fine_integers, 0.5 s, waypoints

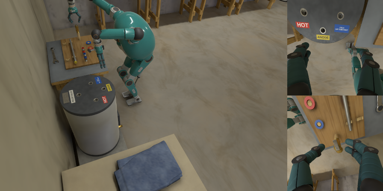R 490 -305 1034, 1 1 -100, 95 -30 0, 52, tips 0 -35 145, 12 34 146, -12 34 146. L 424 427 1029, 0 0 -100, 0 -100 0, 126, tips 0 75 145, 12 -74 147, -12 -74 147. Base. Camera 645 1734 2001, -29 -62 -73, -92 40 3
49031,-30526,103441,-25346,-18532,-125,5190,0,-3533,14496,1151,3381,14638,-1152,3355,14628,42397,42724,102945,-31400,3,5,12610,0,7514,14544,1152,-7405,14655,-1151,-7406,14654,0,0,0

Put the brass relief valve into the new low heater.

49007,-30437,103477,-25338,-18530,-125,5229,0,-3561,14500,1152,3403,14637,-1151,3373,14625,42377,42784,102936,-31415,3,-9,12610,0,7514,14544,1151,-7405,14654,-1151,-7406,14654,-285,-2632,-211
